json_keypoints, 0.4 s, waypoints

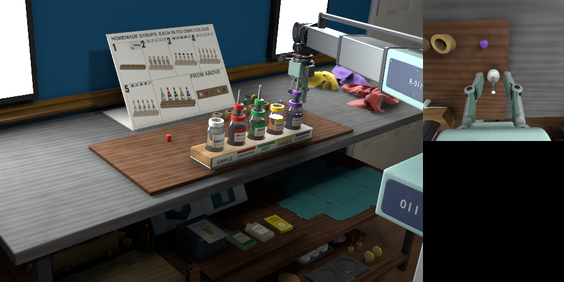R -411 -794 53, 0 0 -100, -100 3 0, 41. Base. Camera 900 277 588, -60 -69 -39, -77 64 5
{"arm": {"points": [-410.9, -793.8, 172.9, -380.6, -794.3, 52.9, -441.6, -792.8, 53.0]}, "base": [0.0, 0.0, 0.000]}

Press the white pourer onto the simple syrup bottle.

{"arm": {"points": [-410.9, -793.8, 166.5, -380.5, -794.4, 46.4, -441.5, -792.8, 46.5]}}
